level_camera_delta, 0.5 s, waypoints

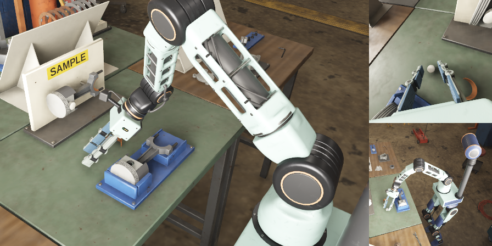R -199 754 855, -63 78 -9, -13 1 99, 46. Base. Camera 788, 5 59 81, 100 -9 0

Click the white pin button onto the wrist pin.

R498502500500499500460 B500500500
